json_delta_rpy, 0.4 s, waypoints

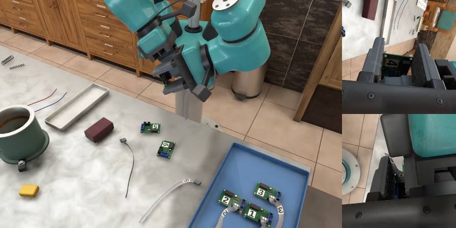R 664 23 1056, 13 61 -78, 99 0 16, 16. L 710 -3 1049, 6 -87 -48, -14 -49 86, 39. Camera 1184 95 1395, -72 -13 -68, -16 99 -1

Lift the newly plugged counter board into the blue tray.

{"right": {"position": {"x": 0.2, "y": 2.7, "z": 1.1}, "rotation": {"roll": -0.7, "pitch": 0.1, "yaw": -0.3}, "grip": 0.08}, "left": {"position": {"x": 0.2, "y": 2.2, "z": 1.0}, "rotation": {"roll": 0.2, "pitch": 0.1, "yaw": -0.3}, "grip": 0.28}}
